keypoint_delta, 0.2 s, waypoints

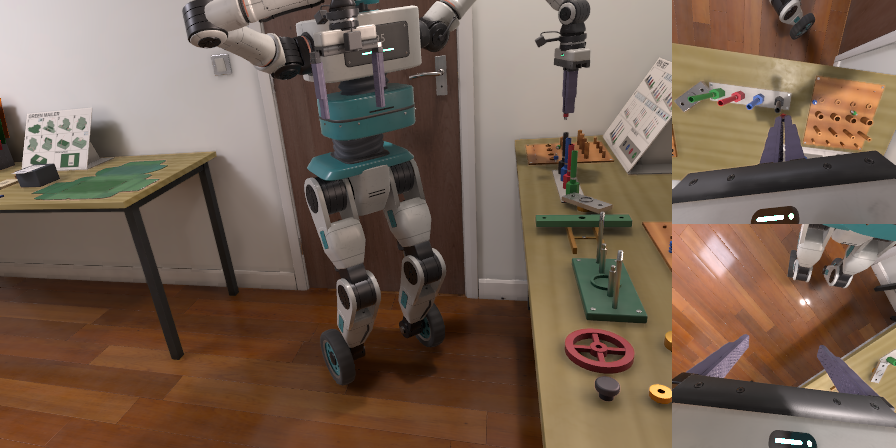R 15 187 1110, 0 100 0, 91 0 42, 128. L 639 327 1435, 0 100 1, 2 -1 100, 4. Base. Camera 1264, -5 39 92, 99 13 0

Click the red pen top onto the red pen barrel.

R500501499499499501499499501 L485499450499499493499499502 B500500500
